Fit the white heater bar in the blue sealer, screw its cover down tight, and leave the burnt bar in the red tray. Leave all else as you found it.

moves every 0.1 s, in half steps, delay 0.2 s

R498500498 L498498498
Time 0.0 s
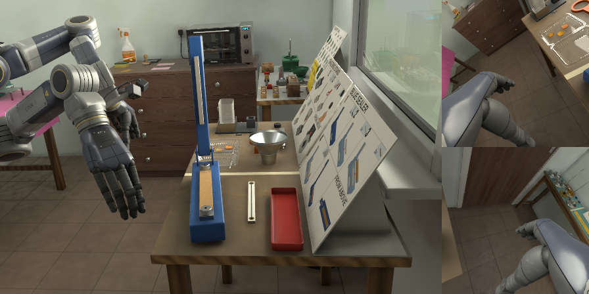C523 R448593424501600506558504418096t515488623i521606624m504606625r487607622l472604602e370578473 L428603526507600495498495400096t515512623i521394624m504394625r487393622l472396602e393530568

hold
Ri501500500r500489501l500498501
Ri502500500m501500500r500458494l502476507
Rm502500500r502436467l506446496
Rm502500500r503448447l507438468
Ri501500500r502477454l504461454
Rr501496475l502488462
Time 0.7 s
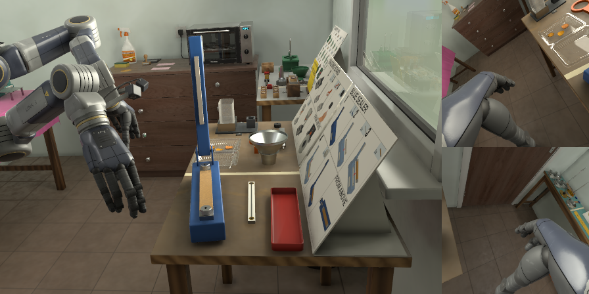C523 R448593424501600506558504418096t515488623i522605624m504606625r487579621l473591608e370578473 L428603526507600495498495400096t515512623i521394624m504394625r487393622l472396602e393530568

Rr500500493l500501483
Rr500500498
Rr500500498
Rl501500499 Li501500500r500511501l500502501
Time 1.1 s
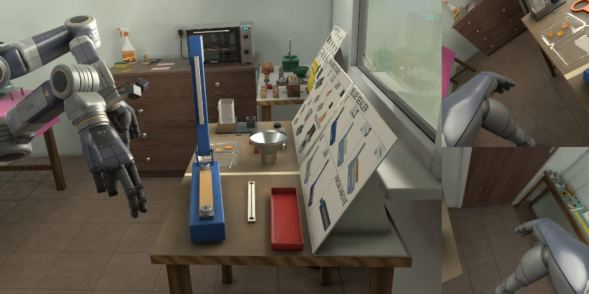C523 R448593424501600506558504418096t515488623i524605624m506606625r490540568l478539562e370578473 L428603526507600495498495400096t515512623i521394624m504394625r487393622l472396602e393530568

Li502500500m501500500r500542494l502524507
Lm502500500r502564467l506554496
Li502500500r503552447l507562468
Lr502525453l504539454
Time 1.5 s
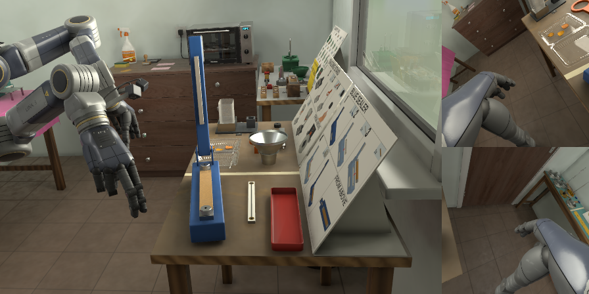C523 R448593424501600506558504418096t515488623i524605624m506606625r490540566l479539560e370578473 L428603526507600495498495400096t515512623i522395624m504394625r487421621l473409608e393530568

Ll501512464
Lr500500493l500500483
Rt500501500i500499500m500499500 Lt500499500i500501500m500501500r500500497l501500495
Rt500509501i500488501m500491500 L498498500502504498500t500491501i500512501m500509500l501500497
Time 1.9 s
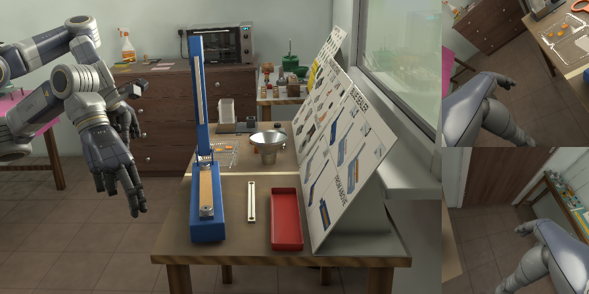C523 R448593424501600506558504418096t515488623i524605624m506606625r490540566l479539560e370578473 L428603526507600495498495400096t515512623i524395624m506394625r490460569l478461566e393530568

Rt500512501i500485501m500488500 L499496506506508495500t500489501i500515501m500512500e498480496
Rt500514501i500487500m500488500 L499492514512514495500t500485501i500513500m500512500
Rt500511500i500489500m500488500 L500488518515520493500t500487500i500512500m500512500
Rt500511500i500488500m500488500 L500488522517524488500t500487500i500512500m500512500e485502513
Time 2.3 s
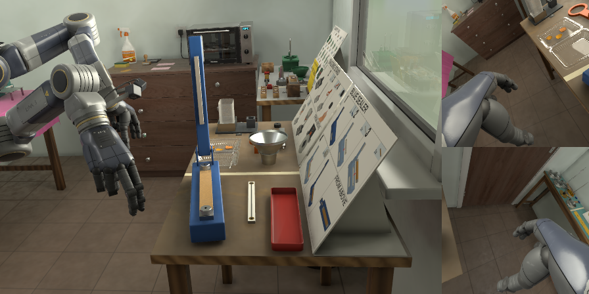C523 R448593424501600506558504418082t515497624i524592625m506597625r490540566l479539560e370578473 L428603528509600498493499400083t515503624i524407625m506403625r490460566l479461560e393528568

Rt500513500i500487500m500488500 L502488526517528488500t500488500i500506500m500512500e480516520
Rt500513500i500490500m500488500 L502488526517528488500t500494500i500505500m500505500e478514520
Ri500495500m500495500 L500488526519526488500t500496500i500503500m500505500e476512522
Rt500503500i500498500m500495500 L498490526519526488500t500496500i500504500l500500499e472512523
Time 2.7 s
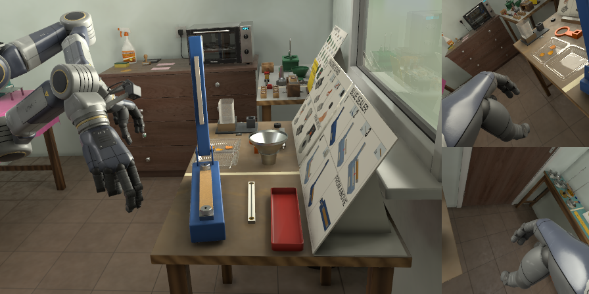C523 R448593424501600506558504418058t515510624i524580625m506584625r490540566l479539560e370578473 L429601533516598507477511403057t515489624i524419625m506416625r490460566l479461560e389528570

Rt500502500i500499500m500496500 L500488524519528488500t501479497i499511499m500511498r500499498l500500497e466510527
Rt501509498i500494499m500493498r500500499l500500499 L500488526519528488500t500493499i500504499m500504499r500499500l500500499e460508528
Rt500501500i500499500m500498500r500501500 L500488526519526488500t500504500i500498500m500499500e458506526
Rt501511498i500495499m500495499r500500499l500500499 L500488526517526488500r500500501l501500501e450504527
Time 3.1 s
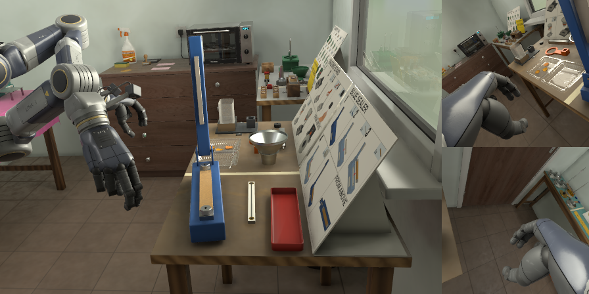C523 R448593424501600506558504418042t515518624i524575625m506575625r490540566l479539560e370578473 L430598540529594517456529415035t515476624i523427625m506425624r490460565l478461558e383530576

Rt499496501i500503501m500502501r500500501l500500501 L500488526517528488500e440502528
Rl500500501 L500488526519528488500e442492521
L500488526519528486500e445478513
Ri500501500 L500488526519528486500e439476514
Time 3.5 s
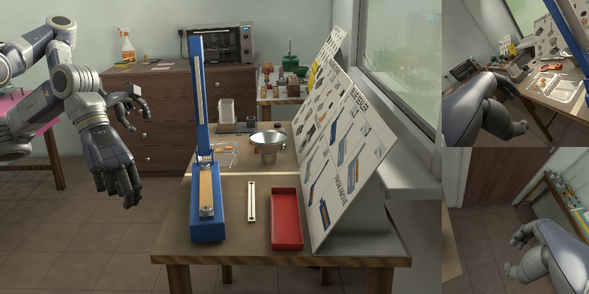C523 R448593424501600506558504418033t515524624i524572625m506572625r490540566l479539559e370578473 L431595547541589522443544430048t515484624i524422625m506421625r490460566l479461559e371530582

L500488526517528488500e429488513
L501488528517526488500e427492511
R498498498 L501488530519526488500e426492507
L500490526517526488500e422496507
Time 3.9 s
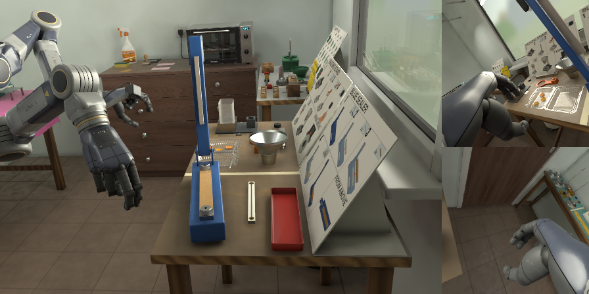C523 R448593424501600506558504418040t515519624i524574626m506574625r490540566l479539560e370578473 L432593554553581524435558451048t515485624i524422625m506421625r490460566l479461559e357526585

L500490524517526488500e428500503
L500490520513522491500
L499492514509514493500
L499496506506508495500
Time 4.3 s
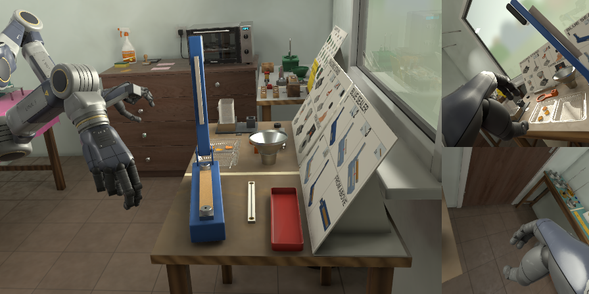C523 R448593424501600506558504418040t515519624i524574626m506574625r490540566l479539560e370578473 L433591560564573523432568473048t515485624i524422625m506421625r490460566l479461559e341525586

L500498500
hold
hold
hold
hold
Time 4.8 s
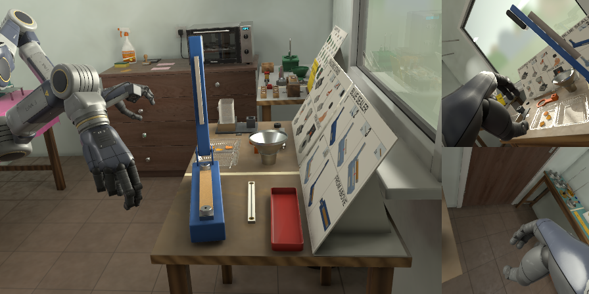C523 R448593424501600506558504418040t515519624i524574626m506574625r490540566l479539560e370578473 L433590561567571522433571478048t515485624i524422625m506421625r490460566l479461559e336524586

hold
R496498496 L496496496
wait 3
L498496498
R498488498e500488500 L498488496e502488500
R498472496e500472500 L498472496e504472500
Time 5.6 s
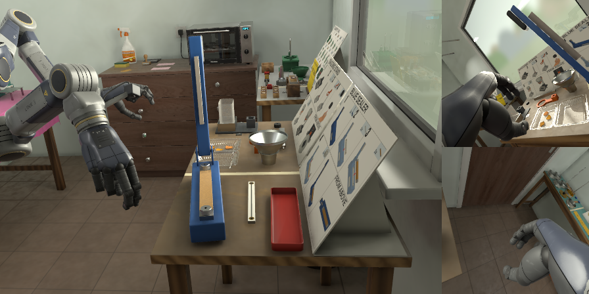C523 R447593424501600506558504418040t515519624i524574626m506574625r490540566l479539560e370578473 L433590561567571522433571478048t515485624i524422625m506421625r490460566l479461559e336524586

R498458496e502460500 L498456498e500460500
R498450498e504454500 L498448498e498452498
R498448498e504454502 L498448498e498450498
R498456498e502458500 L498456498e500456498
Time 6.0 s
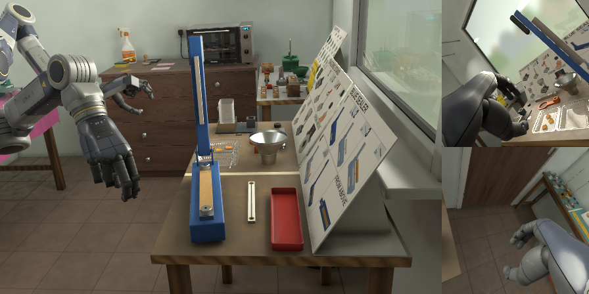C523 R447587424501600506558504418040t515519624i524574626m506574625r490540566l479539560e370572473 L433584561567571522433571478048t515485624i524422625m506421625r490460566l479461559e336518585

R500462498e500462500 L498460498e502462500
R500472498e496466498 L500470498e504472504
R498486498e496480498 L500486498e507488505
L498496498e502498502
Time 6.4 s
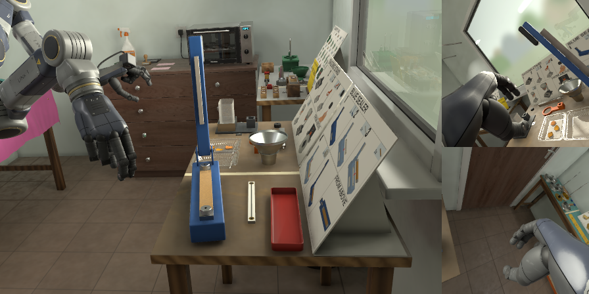C523 R447578424501600506558504418040t515519624i524574626m506574625r490540566l479539560e371563473 L433575561567571522433571478048t515485624i524422625m506421625r490460566l479461559e336508585

hold
R498498496 L498496496
R498498496
hold
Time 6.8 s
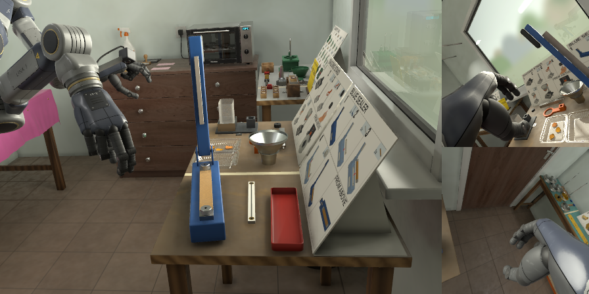C523 R447576424501600506558504418040t515519624i524574626m506574625r490540566l479539560e370560473 L433572561567571522433571478048t515485624i524422625m506421625r490460566l479461559e336507586

Le486516503
Le470534505
Le470538503
hold
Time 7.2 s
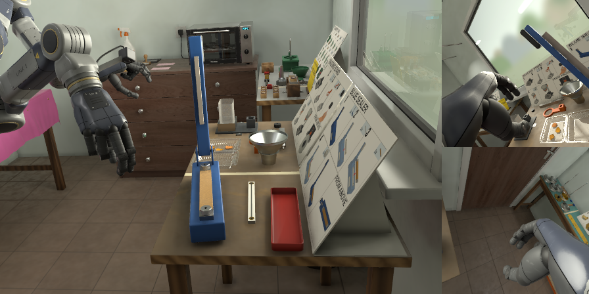C523 R447575424501600506558504418040t515519624i524574626m506574625r490540566l479539560e370560473 L433572561567571522433571478048t515485624i524422625m506421625r490460566l479461559e335508586

hold
hold
B502502500
B508508500
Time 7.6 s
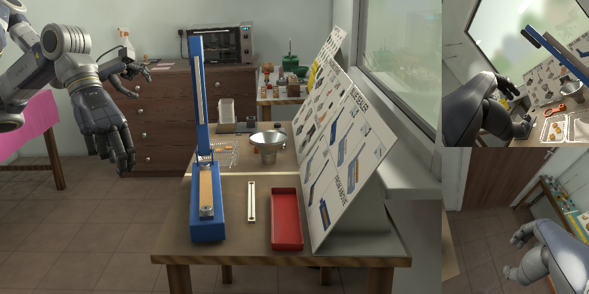C523 R447575424501600506558504418040t515519624i524574626m506574625r490540566l479539560e370560473 L433572561567571522433571478048t515485624i524422625m506421625r490460566l479461559e331512586

B518517500
B528527500
B536535501
B540539501
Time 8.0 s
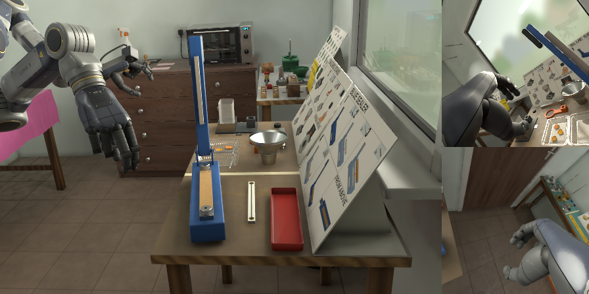C523 R450575426501600506558504418040t515519624i524574626m506574625r490540566l479539560e374560477 L436571564568570522433571479048t515485624i524422625m506421625r490460566l479461559e334512590

B541540500
B539538500
B534533500
B526525500
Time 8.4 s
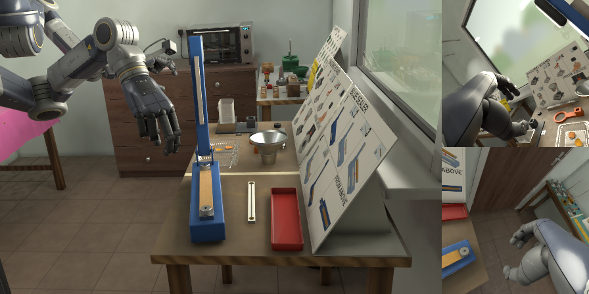C523 R465576444501600506558504418040t515519624i524574626m506574625r490540566l479539560e390560494 L451572581567571522433571478048t515485624i524422625m506421625r490460566l479461559e351512608

B516516500
B507507500
hold
hold
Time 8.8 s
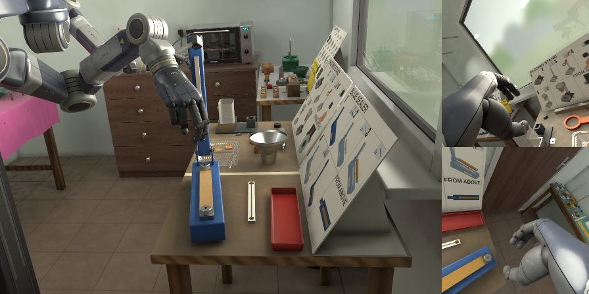C523 R479576459500600505558504418040t515519624i524574626m506574625r490540566l479539560e401560507 L465573596567571522433571478048t515485624i524422625m506421625r490460566l479461559e361512620

hold
hold
hold
hold
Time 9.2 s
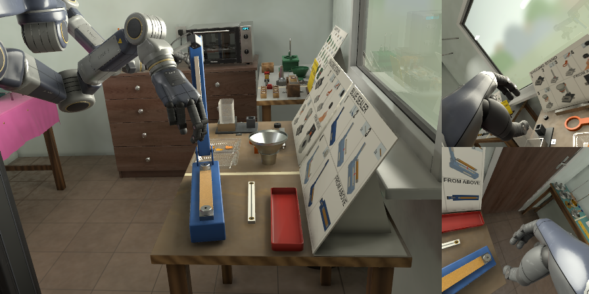C523 R478575457501600506558504418040t515519624i524574626m506574625r490540566l479539560e401560507 L464572595567570522433571478048t515485624i524422625m506421625r490460566l479461559e362512621

hold
hold
R498506496500494498500t500502500i500499500m500499500
R500516496498486496500
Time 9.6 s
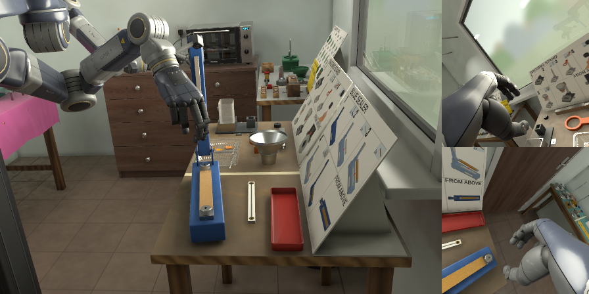C523 R479575458501600506558504418040t515519624i524574626m506574625r490540566l479539560e401560507 L465572596567571522433571478048t515485624i524422625m506421625r490460566l479461559e362512621

R499526494495480494500 L500500500
R497532490495474494500
R497534488495470492500
R497536488493468491500
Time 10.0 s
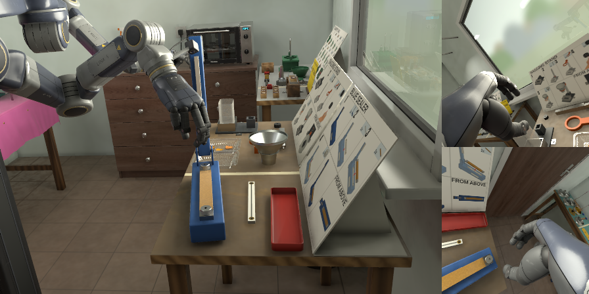C523 R479579458503600504565501424038t515521624i524573626m506573625r490540566l479539560e399564506 L465572596567571522433571478048t515485624i524422625m506421625r490460566l479461559e362512621

R497538490493468491500
R499538490493468493500e471540473
R499538490493468493500
R499538488495468492500
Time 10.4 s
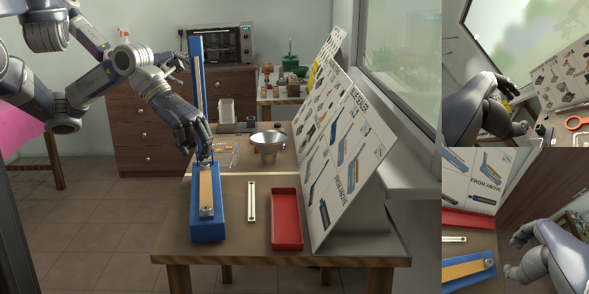C523 R479587456508600500581493442037t515521624i524573626m506573625r490540566l479539560e392574500 L465572596567571522433571478048t515485624i524422625m506421625r490460566l479461559e362512621

R497538488495468490500
R497538488493468491500
R499534490493470493500
R499530490495474494500
